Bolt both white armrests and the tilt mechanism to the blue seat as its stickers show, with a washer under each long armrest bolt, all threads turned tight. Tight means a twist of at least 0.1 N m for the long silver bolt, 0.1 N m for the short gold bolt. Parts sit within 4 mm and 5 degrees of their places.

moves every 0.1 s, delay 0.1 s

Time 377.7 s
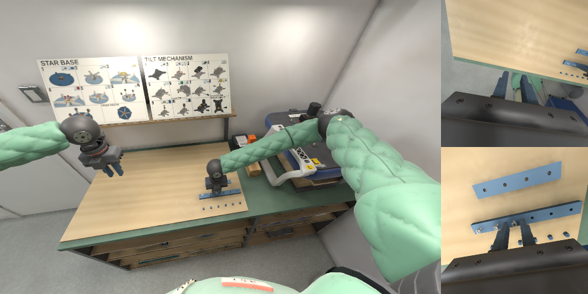C543 R496688361500600500599500516024e609576368 L398620343500600500599500516026e308556255 E494543

hold
R501498499500500500476
hold
hold
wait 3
R501487499e499492502
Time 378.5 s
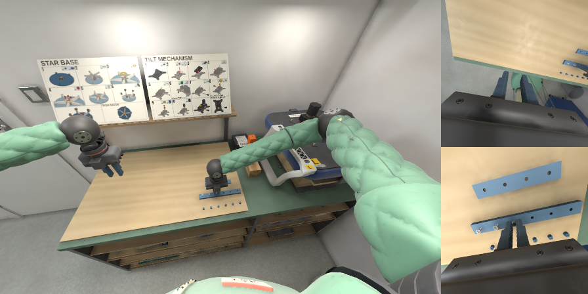C543 R496687361500600500599500516010e609576368 L398620343500600500599500516026e308556255 E494543

R503475500e503484502
R512466501e513480498
R522461501e524475494
R532457502e532471489
R539457504e539471484
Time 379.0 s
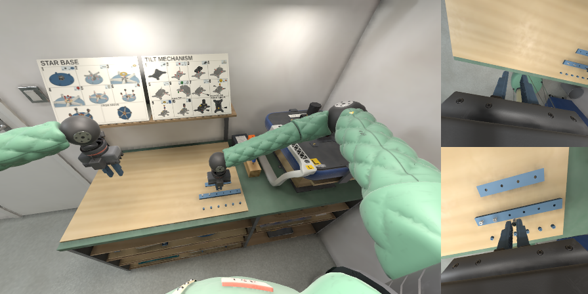C543 R502672362500600500599500516010e620563365 L398620343500600500599500516026e308556255 E494543

R543458505e544472479
R545460504e543474476
R546460504e544476473
R545463504e542478470
R546462505e542477467
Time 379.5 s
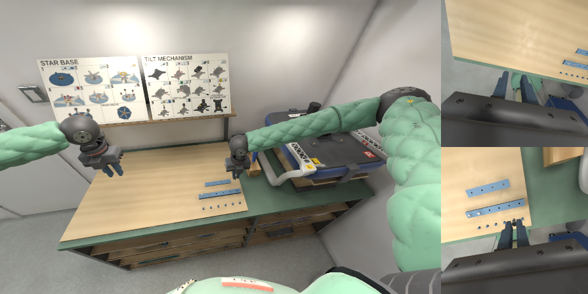C543 R525651365500600500599500516010e645549350 L397620343500600500599500516026e308556255 E494543

R547463504e540484464
R546462504e537485463
R548464504e537487460
R548465504e534489459
R547465504e533493458
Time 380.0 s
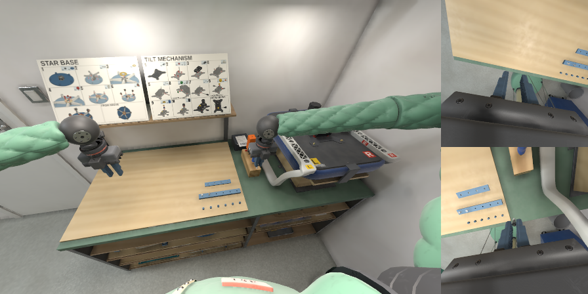C543 R550630368500600500599500516010e668540326 L397619343500600500599500516026e307556255 E494543

R548465503e529496458
R550466502e528498456
R551469501e527503455
R552473498e525506454
R553481493e522510453
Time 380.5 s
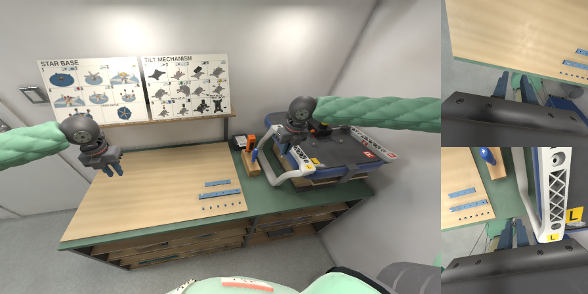C543 R577613370500600500599500517010e684541299 L397620343500600500599500516026e307556255 E494543

R550491487e519512454
R537503485
R521510486
R509509491
hold
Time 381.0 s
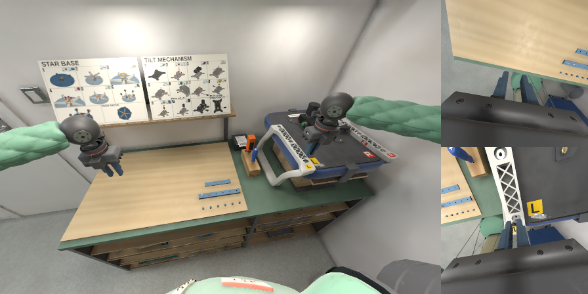C543 R596613364500600499599500516010e691547281 L397619344500600500599500516026e307556256 E494543

hold
hold
hold
hold
R499499498
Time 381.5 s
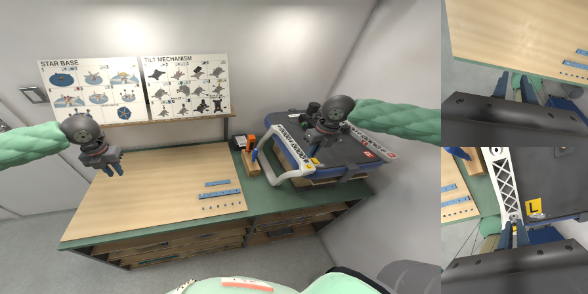C543 R596613364500600499599500516010e691547281 L397619344500600500599500516026e307556255 E494543

R499499498
hold
hold
hold
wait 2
R500504499
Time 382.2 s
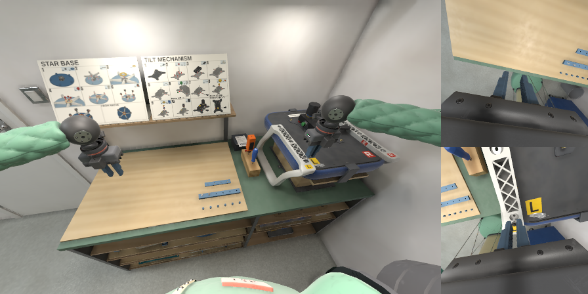C543 R596613363500600499599500516010e691547281 L397619344500600500599500516026e307556255 E494543

R500509499
R499509499
R499506499
R500504499
R500502499
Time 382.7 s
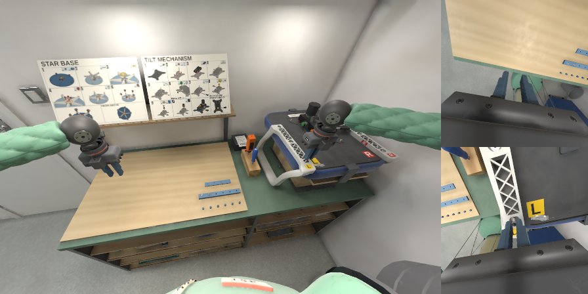C543 R596617364500600499599500516010e691547282 L397619344500600500599500516026e307556255 E494543

R500502499
R500501499
R500500499
hold
hold
R500501498
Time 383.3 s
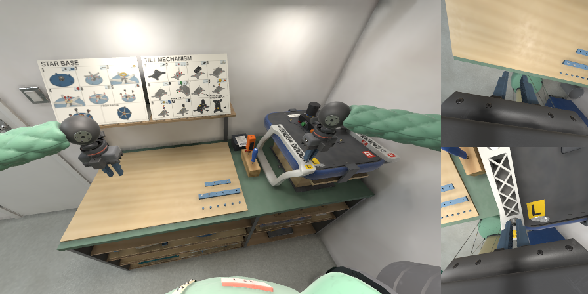C543 R596618364500600500599500516010e691548282 L397619344500600500599500516026e307556255 E494543

R500502498
R500503498
R500503499
R499502499
R499501499
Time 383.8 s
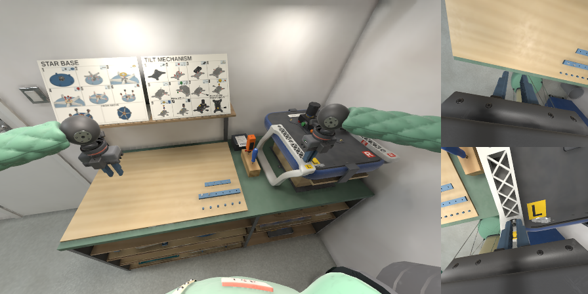C543 R596620364500600500599500516010e691548282 L397619344500600500599500516026e307556255 E494543

hold
hold
R500499499
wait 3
R500498498501500500510
R500498498501500500504
R500499499
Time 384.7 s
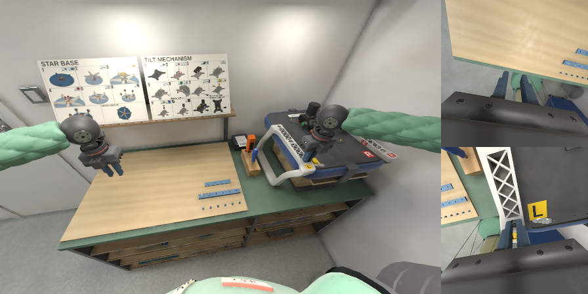C543 R596621363500600500599500516015e691548281 L397619344500600500599500516026e307556255 E494543

hold
R500499499
hold
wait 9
R500499500
hold
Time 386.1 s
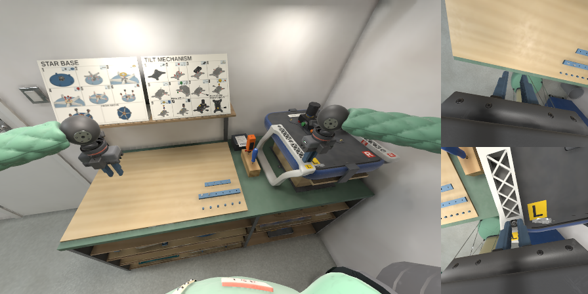C543 R596621364500600500599500516014e691548282 L397619344500600500599500516026e307556255 E494543

hold
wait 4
R496488503500500500510
R489479507
R472480513
R456487516e479481554
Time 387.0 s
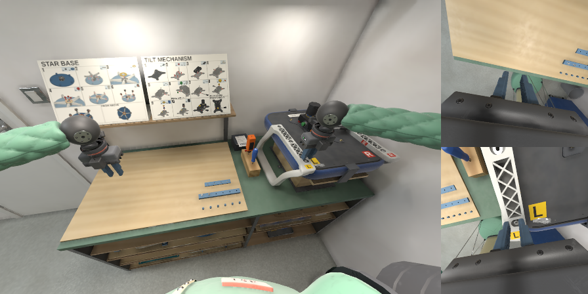C543 R592616366500600500599500516024e688545289 L397619344500600500599500516026e307556256 E494543

R445501512e471479563
R442514505
R442524498
R446529495
R449533493e462503555
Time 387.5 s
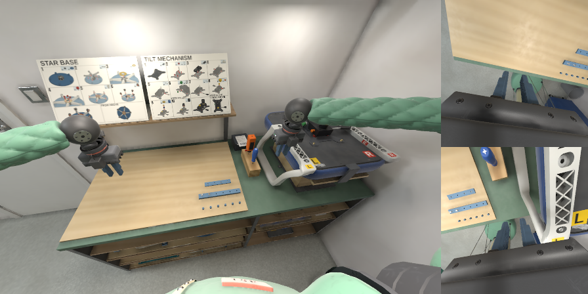C543 R563622370501600500599499516024e673539319 L397619343500600500599500516026e308556255 E494543

R448536493e459506555
R449537494e457512552
R450538493e454518549
R450537493e450520547
R452536493e451522542
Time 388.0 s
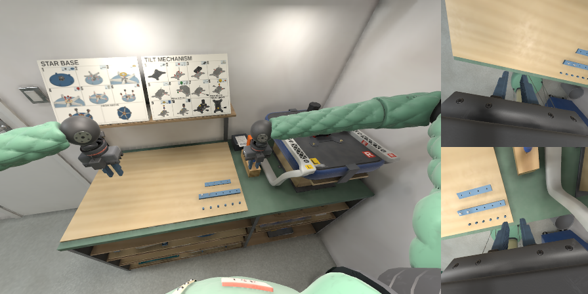C543 R535642367501600500599499516024e649545346 L397619343500600500599500516026e308556255 E494543

R451538492e449525540
R452537492e448528535
R453537492e447530531
R451537492e445532528
R451538492e444534524
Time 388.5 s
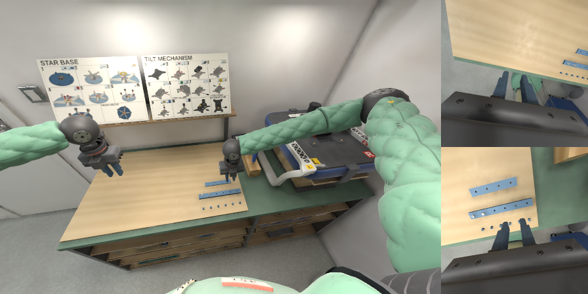C543 R508663363501600500599499516024e621560364 L397619343500600500599500516026e308556255 E494543

R452537493e446532520
R459533493e453530514
R466527494e460525510
R481514496
hold
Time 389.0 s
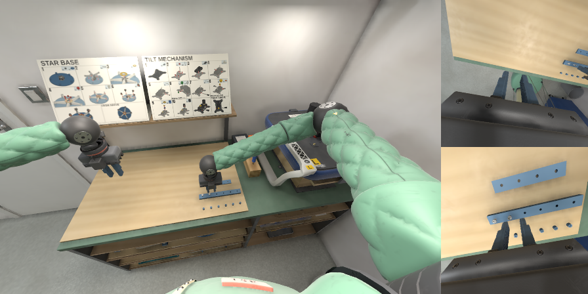C543 R486682359501600500599499516024e600573371 L398620343500600500599500516026e309556255 E494543

hold
R502498500
hold
hold
R501499500
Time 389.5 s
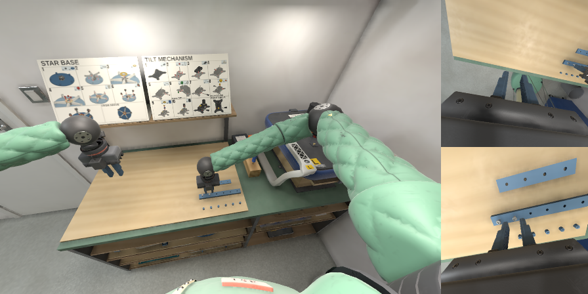C543 R486682360500600500599500516024e600573371 L398620343500600500599500516026e308556255 E494543

hold
R502499500
hold
hold
hold
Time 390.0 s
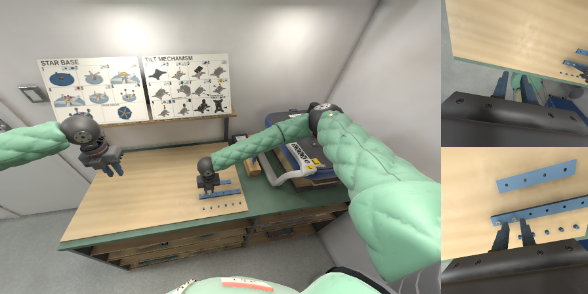C543 R486682360500600500599500516024e600573371 L398620343500600500599500516026e308556255 E494543

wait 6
R501498499
hold
hold
hold
R501507499
R501514498
R501514498
R501509499
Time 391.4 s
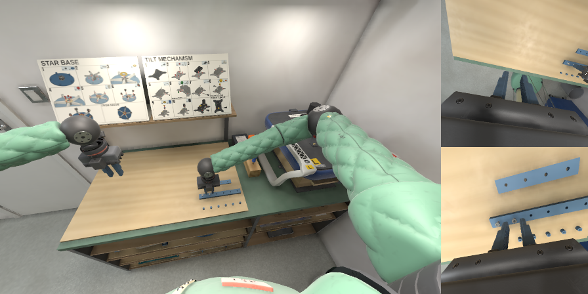C543 R486686360500600500599500516024e599576371 L398620343500600500599500516026e308556255 E494543

R501504499
hold
hold
hold
R501499499500500500476
hold
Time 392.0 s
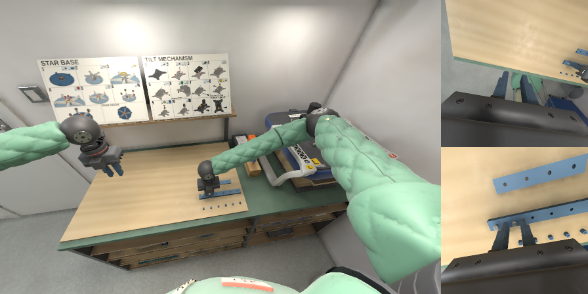C543 R486688360500600500599500516024e599577371 L398620343500600500599500516026e308556255 E494543

hold
hold
hold
hold
R501487500
R503475501e503485502
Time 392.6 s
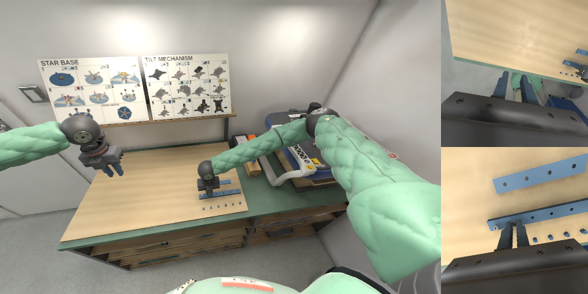C543 R486686360500600500599500516010e600577371 L398620343500600500599500516026e308556255 E494543

R511467506e513478500
R521465512e522475497
R530463519e531473493
R537461524e537472489
R540462526e539473486
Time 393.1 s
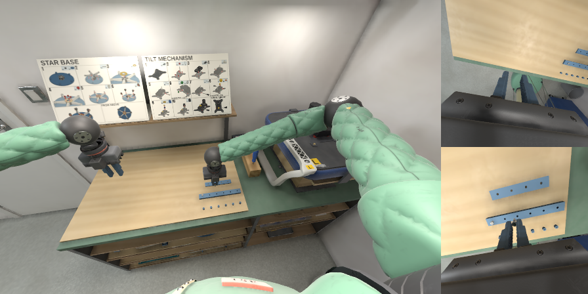C543 R498667368500600500599500516010e614562368 L398620343500600500599500516026e308556255 E494543

R542463527e538474484
R541465527e535477483 Le501501505
R541465527e533479482 Le501501505
R541466527e532481481 Le501502505
R543466528e530482480
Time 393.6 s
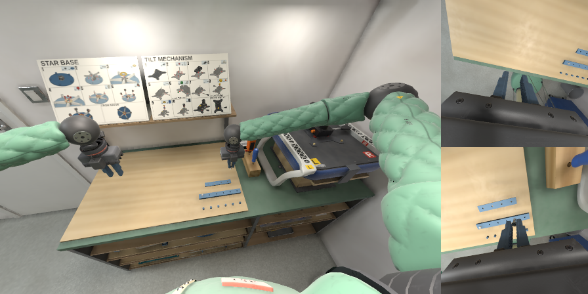C543 R520649383500600500599500516010e635549357 L397620343500600500599500516026e308556254 E494543

R543467528e528484480
R543467528e526486480
R541468526e523489481
R542467528e520490482
R543467528e519489482
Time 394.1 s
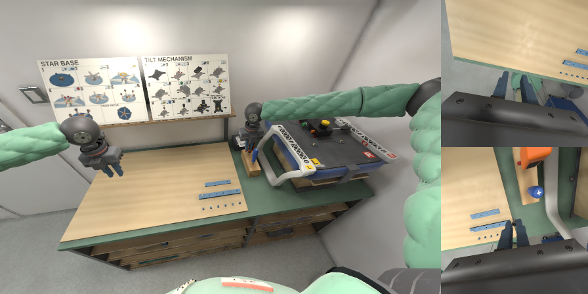C543 R542631399500600500599500516010e651540344 L397620343500600500599500516026e308556254 E494543

R543467528
R543469527
R544470528
R545472529e509495490
R546475529e506492492
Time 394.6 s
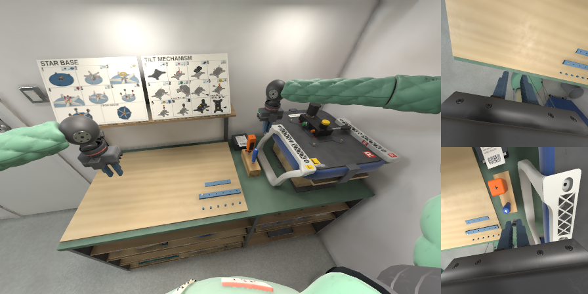C543 R565615415500600500599500517010e661536334 L397620343500600500599500516026e307556254 E494543

R546482529
R545490528
R534502520
R523511512
R511509506
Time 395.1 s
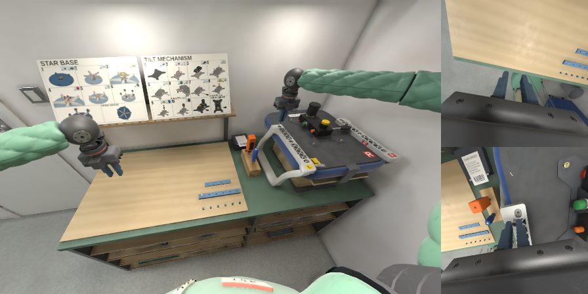C543 R585613427500600500599500516010e664537330 L397619343500600500599500516026e307556254 E494543

hold
hold
hold
hold
hold
hold
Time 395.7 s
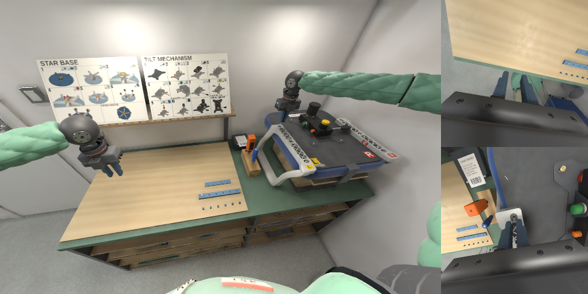C543 R586613428500600500599500516010e664537330 L397619343500600500599500516026e307556254 E494543

R500499498
hold
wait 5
R500504499
R500508500
R500509500e493500508
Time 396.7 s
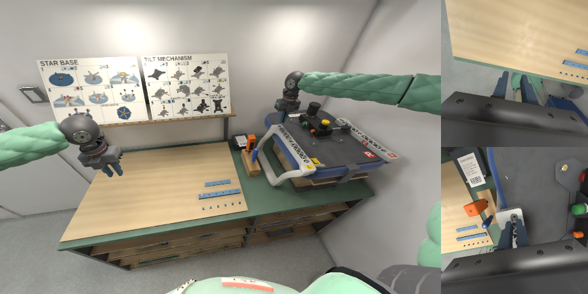C543 R585615428500600500599500516010e664538330 L397619343500600500599500516026e307556254 E494543

R500506499e494500507
R500503499
R501502498
R501502498
R500501499
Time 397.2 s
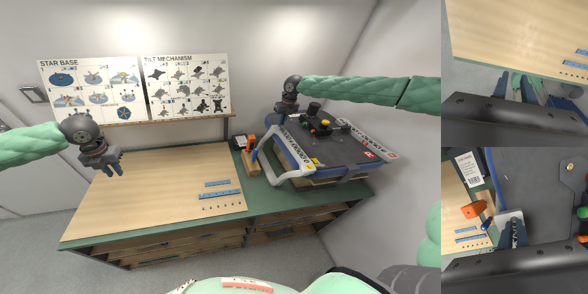C543 R585618428500600500599500516010e664538330 L397619343500600500599500516026e307556254 E494543

R500500499
hold
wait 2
R500500499
R500502498
R500503498
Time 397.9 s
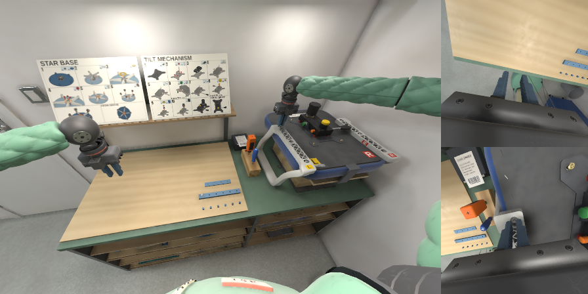C543 R585619428500600500599500516010e664538331 L397619343500600500599500516026e307556254 E494543

R500502499
R500502499
R500502499
hold
hold
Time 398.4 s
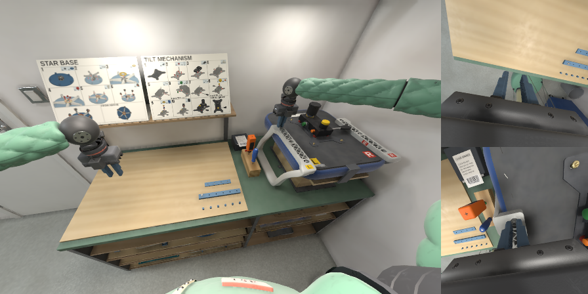C543 R585621428500600500599500516010e663539331 L397619343500600500599500516026e307556254 E494543

hold
R501498499500500500510
R501498499500500500504
hold
hold
hold
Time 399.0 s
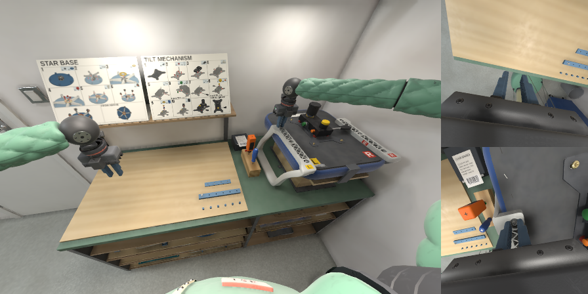C543 R585621428500600500599500516014e663539331 L397619343500600500599500516026e307556254 E494543

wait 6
R496489496500500500511
R489479492
R474479483e492492508
R459487474e488494513
R450502469e484496517
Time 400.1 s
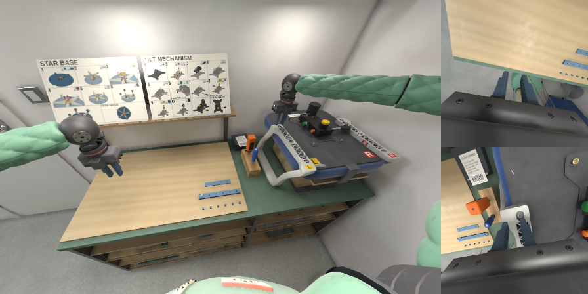C543 R577615423500600500599500516025e662536332 L397619343500600500599500516026e307556254 E494543

R448514468
R451523469
R452527469e478510524
R454530469e477510524
R456530469e474511525
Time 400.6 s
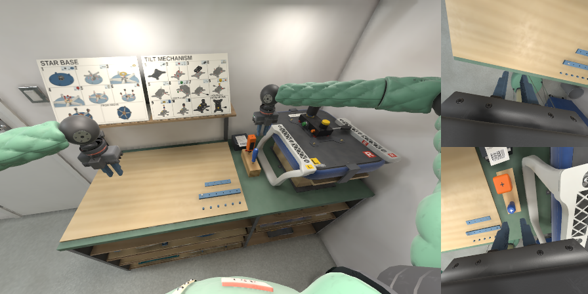C543 R550625406501600500599499516025e653539342 L397620343500600500599500516026e308556254 E494543

R456532469e470514527
R455531470e469515527
R456533470e467517527
R457533471e466519526
R457532470e462520526
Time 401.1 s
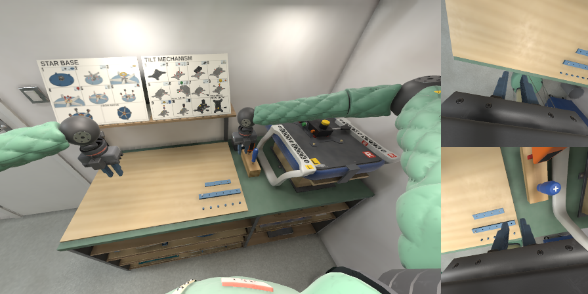C543 R526644390501600500599499516025e637547355 L397620343500600500599500516026e308556254 E494543

R456534469e459523526
R457532471e458525523 Le501504506
R456532471e457527522
R455533470e452528521
R456534470e453531518
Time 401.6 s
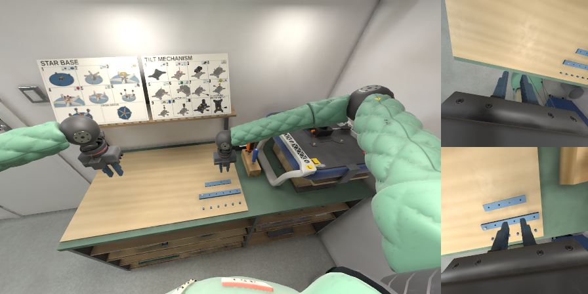C543 R502662375501600500599499516025e615559367 L398620343500600500599500516026e308556254 E494543

R456533470e452533515
R458531472e453531512
R462528473e453527510
R469523478
R484512488
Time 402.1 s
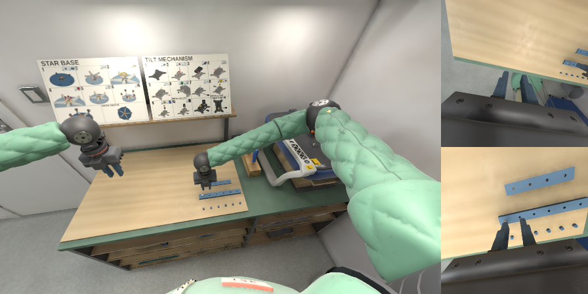C543 R479679360501600500599499516025e592573373 L398620343500600500599500516026e309556255 E494543

R496504495
hold
hold
hold
hold
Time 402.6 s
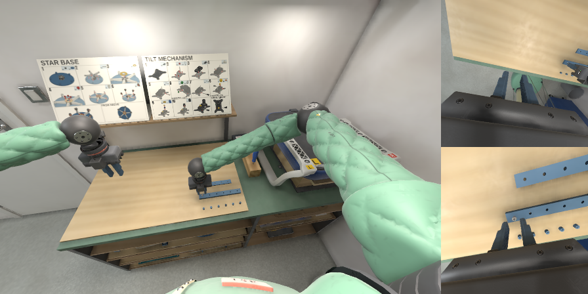C543 R476682358500600500599500516025e590574374 L398619343500600500599500516026e308556255 E494543

R500498500
hold
hold
hold
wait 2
R501499500
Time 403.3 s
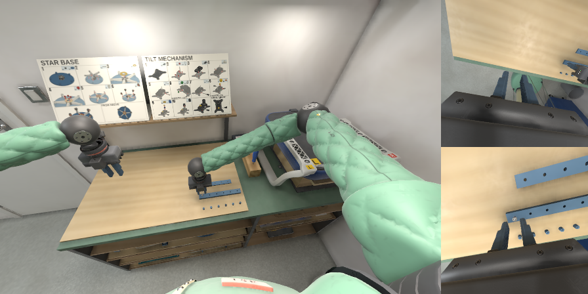C543 R476681358500600500599500516025e590574374 L398619343500600500599500516026e308556255 E494543

hold
hold
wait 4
R501506498
R501513498
R502514498
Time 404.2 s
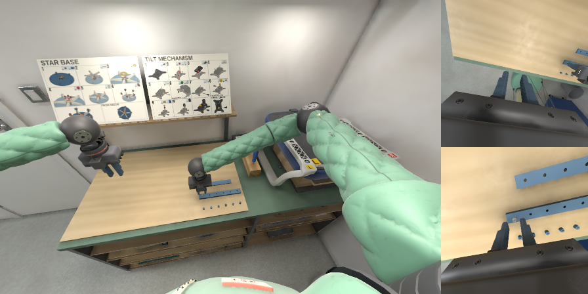C543 R476684358500600500599500516025e590576373 L398619343500600500599500516026e308556255 E494543

R501509499
R501504500
hold
hold
hold
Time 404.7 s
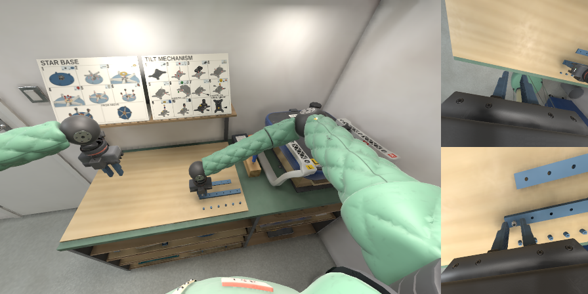C543 R477688358500600500599500516025e590578373 L398619343500600500599500516026e308556255 E494543

R501498499500500500476
hold
hold
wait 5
R501487499e498492502
R503475500e503486502
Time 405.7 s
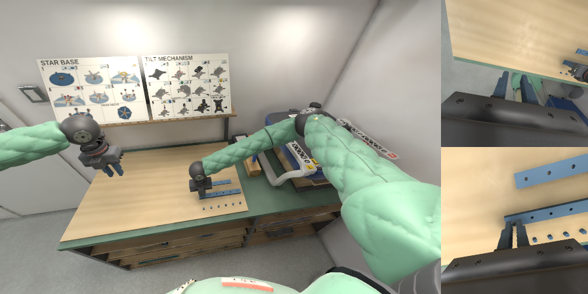C543 R477687358501600500599500516010e590577373 L398619343500600500599500516026e308556255 E494543

R513468503e515481500
R524466506e525476498
R534463510e536474494
R542462513500500500500e542472490
R546463514e544471487
